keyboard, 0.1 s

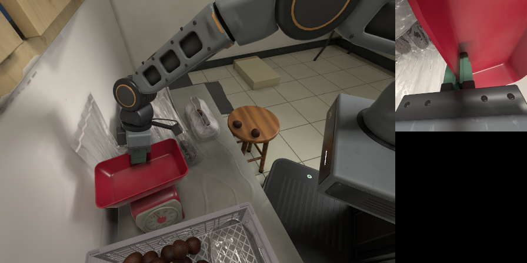R -186 396 276, -20 94 -28, 39 -19 -90, 3. Camera 1089, -4 74 68, 100 6 0

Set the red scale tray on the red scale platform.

> d1 f4 k1
